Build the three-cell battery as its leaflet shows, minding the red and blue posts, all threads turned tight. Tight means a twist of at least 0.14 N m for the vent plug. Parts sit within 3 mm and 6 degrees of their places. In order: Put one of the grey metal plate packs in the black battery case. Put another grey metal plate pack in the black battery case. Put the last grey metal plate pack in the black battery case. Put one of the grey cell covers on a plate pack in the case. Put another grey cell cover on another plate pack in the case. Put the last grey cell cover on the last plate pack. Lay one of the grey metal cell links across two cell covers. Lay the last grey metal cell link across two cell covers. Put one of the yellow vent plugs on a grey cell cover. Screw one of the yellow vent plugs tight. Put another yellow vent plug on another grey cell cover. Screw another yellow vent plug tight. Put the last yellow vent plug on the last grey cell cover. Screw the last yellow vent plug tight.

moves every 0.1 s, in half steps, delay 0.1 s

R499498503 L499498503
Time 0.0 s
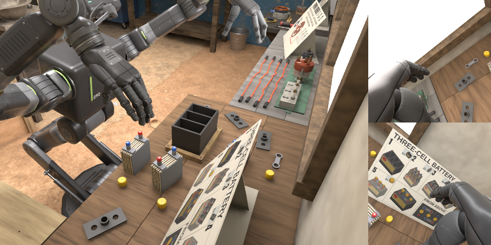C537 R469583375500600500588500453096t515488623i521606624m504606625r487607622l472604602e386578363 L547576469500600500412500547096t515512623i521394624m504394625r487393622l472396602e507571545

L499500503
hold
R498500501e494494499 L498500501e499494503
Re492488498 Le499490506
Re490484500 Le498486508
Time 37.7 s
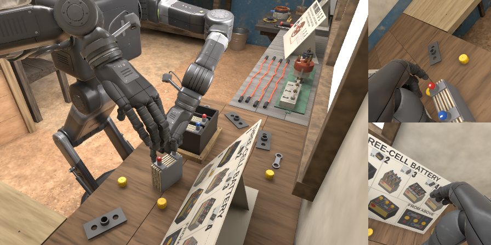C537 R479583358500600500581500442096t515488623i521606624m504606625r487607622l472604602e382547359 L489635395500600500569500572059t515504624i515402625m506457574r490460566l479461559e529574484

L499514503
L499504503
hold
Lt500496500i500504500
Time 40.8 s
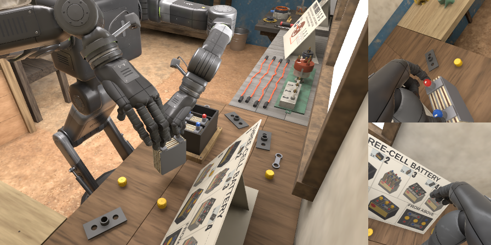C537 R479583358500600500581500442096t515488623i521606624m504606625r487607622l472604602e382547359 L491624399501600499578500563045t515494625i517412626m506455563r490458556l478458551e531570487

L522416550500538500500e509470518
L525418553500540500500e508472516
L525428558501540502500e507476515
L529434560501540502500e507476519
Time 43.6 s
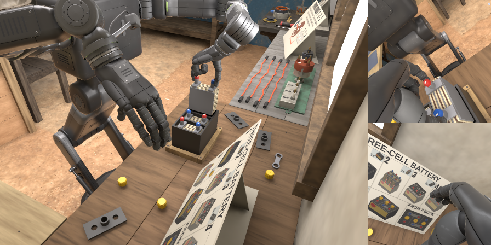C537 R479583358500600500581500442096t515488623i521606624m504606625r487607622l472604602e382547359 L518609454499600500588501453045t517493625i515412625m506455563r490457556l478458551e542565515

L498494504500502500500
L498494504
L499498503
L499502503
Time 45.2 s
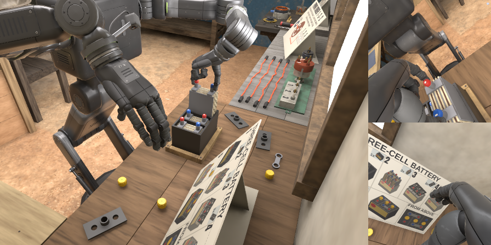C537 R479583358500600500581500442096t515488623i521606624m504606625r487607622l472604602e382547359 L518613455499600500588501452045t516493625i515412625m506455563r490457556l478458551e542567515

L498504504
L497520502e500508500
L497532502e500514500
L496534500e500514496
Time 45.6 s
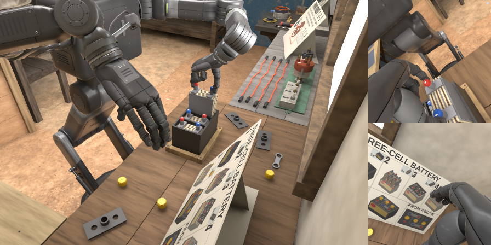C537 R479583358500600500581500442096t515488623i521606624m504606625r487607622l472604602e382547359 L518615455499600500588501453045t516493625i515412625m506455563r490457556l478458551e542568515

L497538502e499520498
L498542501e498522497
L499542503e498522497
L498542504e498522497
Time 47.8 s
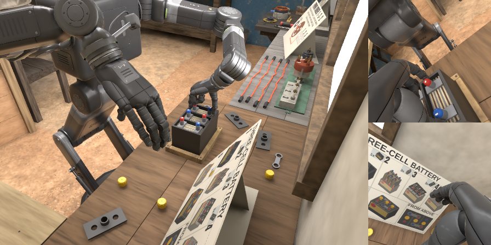C537 R479583358500600500581500442096t515488623i521606624m504606625r487607622l472604602e382547359 L517636454499600500588501452054t516500625i515405625m506456565r490458557l478459552e541578514

L500492504i499500500m500500506l500501503
L499480503t500501500i500501500m500500504r500500502l501502503
L499464503m500499503r500500502l501501503
L506452506500498500500t500495500i500505500r500501504l501500503
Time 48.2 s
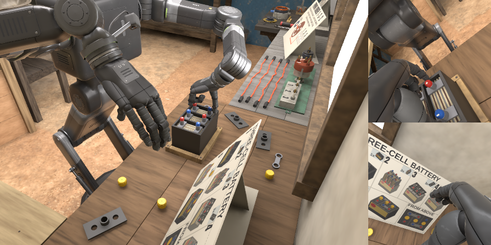C537 R479583358500600500581500442096t515488623i521606624m504606625r487607622l472604602e382547359 L517634454499600500588501452057t515502625i515404625m506457573r490459562l479461557e541578514

L516446511500492500500t500490500i500510500l500500502e506470520
L529456519500484500500t500490500i500512500
L543474527499476498500t500490500i500512500
L554492532500470500500t500490500i500512500
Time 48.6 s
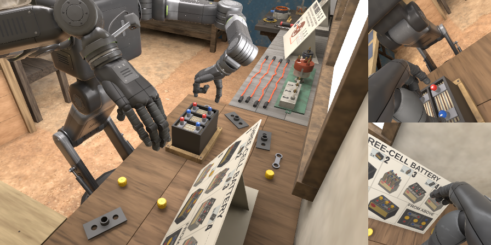C537 R479583357500600500581500442096t515488623i521606624m504606625r487607622l472604602e382547359 L521625457499600500591500459042t515493625i515416625m506456574r490460566l479461559e542573518

L557498533500468500500t500491500i500505500
L554502532500468500500t500492500i500505500
L553506530500470500500t500498499i500506499
L553512530500470500500t501487497i502518496m500500498r500500498l500499498e500496538
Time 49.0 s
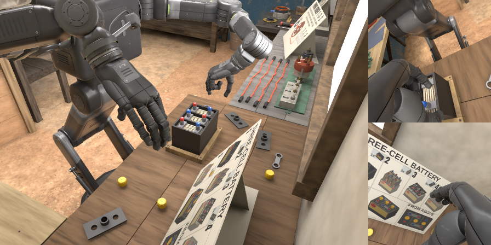C537 R479583358500600500581500442096t515488623i521606624m504606625r487607622l472604602e382547359 L533625463500600500598500480026t515482625i515425626m506456574r490460566l479461559e543573527

L547518529500470500500t500498500i500501500m500500501r499500500l500499500e499498536
L546524527501468497500t500490499i500507499m500500499r500500499l500500499
L542528525499468498500t499504501i498492502m500500501r500500501l500500501
L542534525500470500500i499494501m500500501
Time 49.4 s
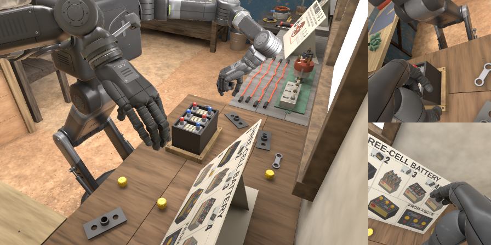C537 R479583358500600500581500442096t515488623i521606624m504606625r487607622l472604602e382547359 L543629468500600500600500502014t515474624i516434624m506456573r490460565l478461558e542573535

L539538525500470500500r500500501
L537544521500470500500
L536544522501468497500
L535548521501470497500
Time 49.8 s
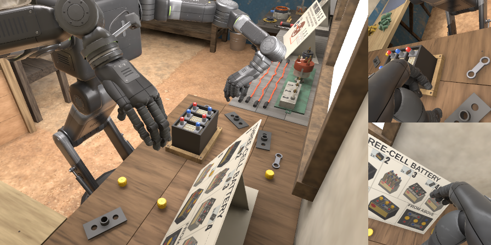C537 R480583358500600500581500442096t515488623i521606624m504606625r487607622l472604602e382547359 L551638472499600500597501523023t515479624i515427625m506456574r490460566l478461559e541577540

L535550521499470498500
L527552516500476500500
L516548511500486500500
L505534504499494498500e500508496
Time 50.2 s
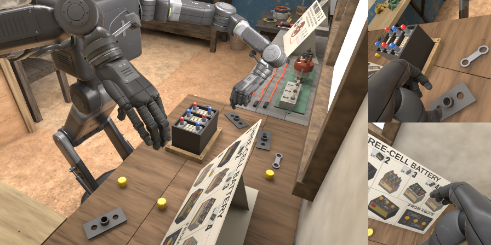C537 R479583358500600500581500442096t515488623i521606624m504606625r487607622l472604602e382547359 L557648476500600501591500541023t515479624i515427625m506456574r490460566l478461559e540581543

hold
hold
hold
hold
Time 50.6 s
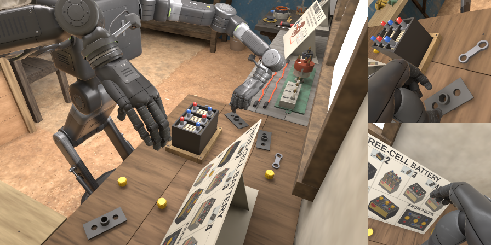C537 R479583358500600500581500442096t515488623i521606624m504606625r487607622l472604602e382547359 L558652476500600500591500542023t515479624i515427625m506456574r490460566l478461559e540582543

L497510502
L492522503
L489534502
L489536502
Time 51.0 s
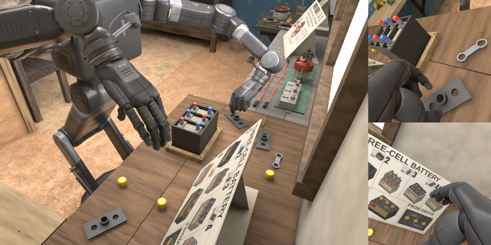C537 R480583358500600500581500442096t515488623i521606624m504606625r487607622l472604602e382547359 L557655476500600500591500542023t515479624i515427625m506456574r490460566l478461559e540583543

L494532502
L497524502
L498512501
hold
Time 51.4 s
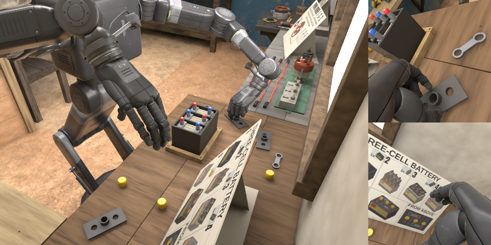C537 R480583358500600500581500442096t515488623i521606624m504606625r487607622l472604602e382547359 L556661476500600500591500542023t515479624i515427625m506456574r490460566l478461559e539587542

hold
Lt500497500i500503500
L498498501t500495500i500505500
Lt500495500i500505500
Lt500496500i500505500
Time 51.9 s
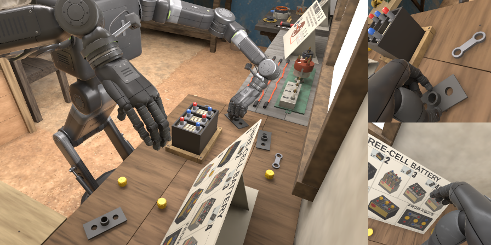C537 R479583358500600500581500442096t515488623i521606624m504606625r487607622l472604602e382547359 L556661476501600500591500542018t515476624i515430626m506457574r490460566l478461559e539587542

Lt500496500i500506500
Lt500496500i500506500
Lt500496500i500506500
Lt500499500i500503499
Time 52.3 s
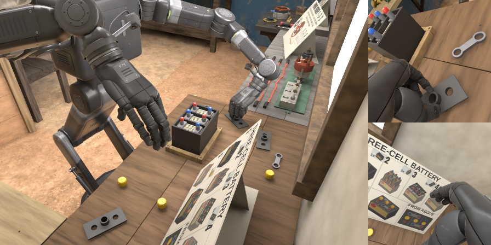C537 R479583358500600500581500442096t515488623i521606624m504606625r487607622l472604602e382547359 L556661476500600500591500542011t515472625i515435626m506457574r490460566l478461559e539587542

Lt501493498i501508497m500500499r500500499l501500499
Lt501487496i502514495m500500497r500500497l501500497
Lt502482495i503516495
Lm500500497r500500497
Li503516495m500500497r500500497l501500498
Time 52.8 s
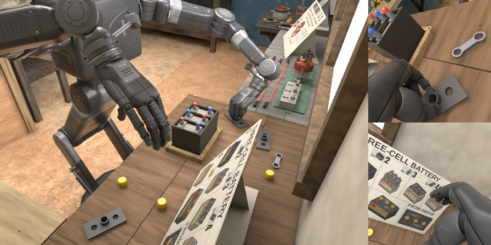C537 R480583358500600500581500442096t515488623i521606624m504606625r487607622l472604602e382547359 L556662476500600500591500542009t515471624i515437625m506456572r490460563l479460557e539587542

Lt501484495m500500497l501499498
Lm500500497r500500497l500499498
hold
Lm500500497r500499497l500500498
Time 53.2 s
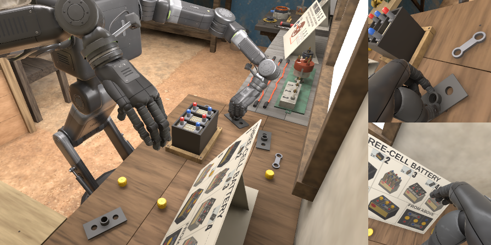C537 R479583358500600500581500442096t515488623i521606624m504606625r487607622l472604602e382547359 L556661476500600500591500542009t515470624i516437625m506456569r490460561l479460555e539587542

hold
L497498499m500500497r500499498l500499498
hold
Lm500499498r499499499l500499499
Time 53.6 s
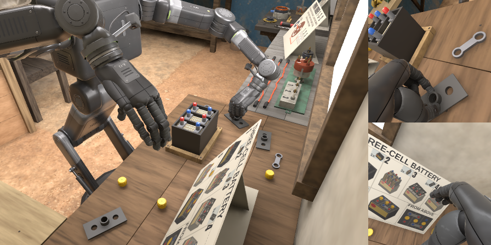C537 R480583358500600500581500442096t515488623i521606624m504606625r487607622l472604602e382547359 L556661476500600500591500542009t515470624i516437625m506456565r490459557l479459552e539587542

hold
hold
L498486501t502484495m500500499r500499499l500500499
L498472501
L493454497498496501500
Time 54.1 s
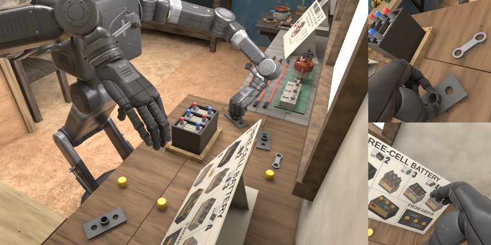C537 R480583358500600500581500442096t515488623i521606624m504606625r487607622l472604602e382547359 L556660476500600500591500542009t516470624i516437625m507455563r490458556l478458551e539587542

L485442491500492500500
L471424481500486500500e504464521
L459414469500480500500e502460525
L452406466500474500500e499460529
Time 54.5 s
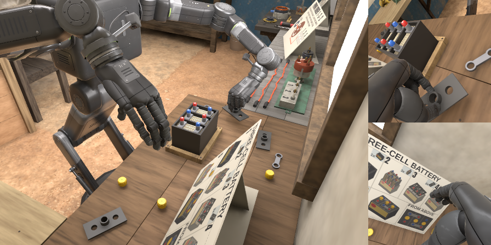C537 R480583358500600500581500442096t515488623i521606624m504606625r487607622l472604602e382547359 L553650474500600500588500547009t516470624i516437625m507455563r490457556l478458551e539582546

L449408464501472502500e499462524
L441414459499472503500
L435424454498472501500
L425440446498470501500
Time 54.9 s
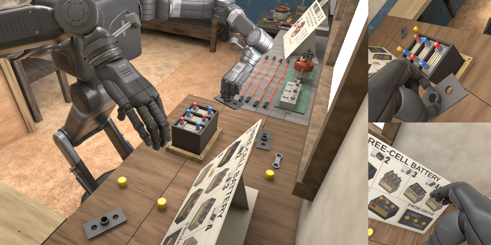C537 R479583358500600500581500442096t515488623i521606624m504606625r487607622l472604602e382547359 L541630465500600500577500564009t516470624i516437625m507455563r490457556l478458551e540574550

L420456442500470500500
L413474439500472500500
L412488437500474500500e510484463
L415500441498474501500e509484459
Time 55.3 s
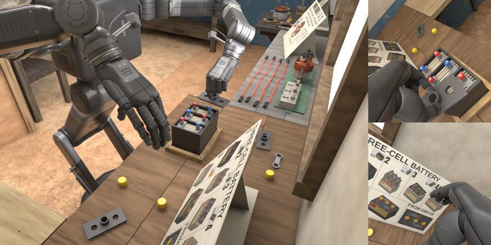C537 R479583358500600500581500442096t515488623i521606624m504606625r487607622l472604602e382547359 L525623453501600500562499578009t516470624i516437625m507455563r490457556l478458551e540571548

L425506446498478501500e509490454
L450518466498486501500e505500463
L473528484500492500500
L492520498
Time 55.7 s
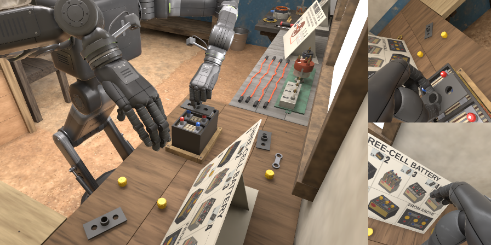C537 R479583357500600500581500442096t515488623i521606624m504606625r487607622l472604602e382547359 L512625443500600500552500585009t516470624i516437625m507455563r490457556l478458551e542569539

hold
L500498504498500501500
L499498503
hold
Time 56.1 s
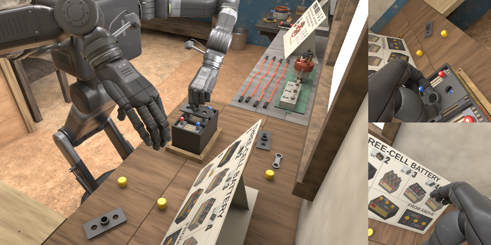C537 R479583358500600500581500442096t515488623i521606624m504606625r487607622l472604602e382547359 L512627443500600500551500586009t516470624i516437625m507455563r490457556l478458551e542570538

L501502502500502500500
L501508502500504500500
L501516502500506500500
L499520503
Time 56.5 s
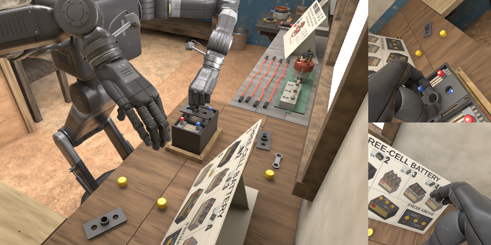C537 R479583358500600500581500442096t515488623i521606624m504606625r487607622l472604602e382547359 L512628443500600500552500585009t516470624i516437625m507455563r490457556l478458551e542570538

L499522503
L499520503
L499516503
L499512503
